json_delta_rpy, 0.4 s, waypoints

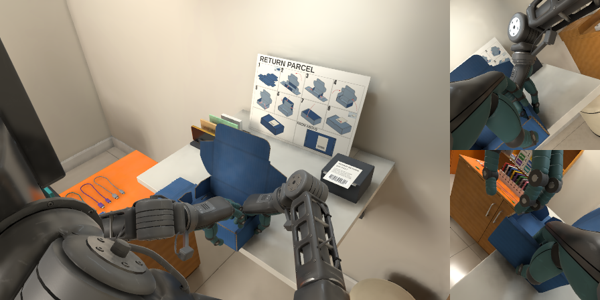R 478 -86 843, 1 12 -99, -24 97 11, 2, tips 18 42 123, 22 60 125, 4 58 121, -12 55 120. L 383 -84 918, 31 -4 -95, -93 17 -31, 47, tips 15 -16 124, 21 -78 125, 4 -78 125, -13 -79 121. Base. Camera 30 -448 1525, 58 57 -58, 66 -74 -8

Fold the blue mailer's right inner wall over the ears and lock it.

{"right": {"position": {"x": 1.7, "y": -4.5, "z": -2.9}, "rotation": {"roll": -0.8, "pitch": -1.9, "yaw": 13.1}, "grip": 0.00, "thumb": {"thumb_x": -5.8, "thumb_y": 31.0, "thumb_z": -18.0}, "index": {"index_x": -1.9, "index_y": -20.1, "index_z": -9.0}, "middle": {"middle_x": 0.9, "middle_y": -11.6, "middle_z": -6.2}, "ring": {"ring_x": 0.1, "ring_y": -3.0, "ring_z": -1.0}}, "left": {"position": {"x": -1.1, "y": -9.7, "z": 0.3}, "rotation": {"roll": -0.5, "pitch": -0.9, "yaw": 6.9}, "thumb": {"thumb_x": 0.1, "thumb_y": 0.5, "thumb_z": 0.0}, "index": {"index_x": 0.0, "index_y": -0.2, "index_z": 0.0}, "middle": {"middle_x": 0.0, "middle_y": -0.2, "middle_z": 0.0}, "ring": {"ring_x": 1.0, "ring_y": 0.0, "ring_z": 0.0}}}
